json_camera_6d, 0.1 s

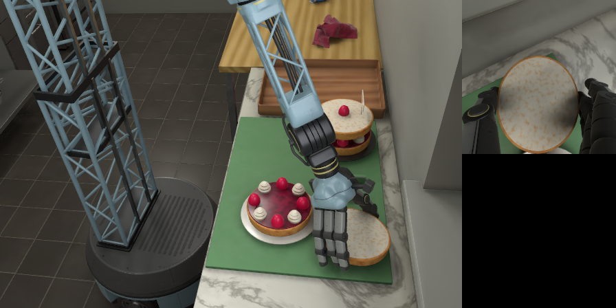R 291 189 1101, 42 85 32, -65 53 -54, 144, tips 0 -86 178, 30 95 176, 0 82 180, -30 95 176. Camera 955, -8 -74 -67
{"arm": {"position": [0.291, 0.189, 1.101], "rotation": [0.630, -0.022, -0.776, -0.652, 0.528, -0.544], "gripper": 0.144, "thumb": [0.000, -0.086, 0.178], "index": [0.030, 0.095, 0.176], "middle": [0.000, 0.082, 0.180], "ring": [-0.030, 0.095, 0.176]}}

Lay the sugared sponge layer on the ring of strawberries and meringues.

{"arm": {"position": [0.291, 0.188, 1.100], "rotation": [0.630, -0.022, -0.776, -0.652, 0.529, -0.544], "gripper": 0.127, "thumb": [0.000, -0.073, 0.182], "index": [0.030, 0.095, 0.176], "middle": [0.000, 0.061, 0.185], "ring": [-0.030, 0.094, 0.177]}}
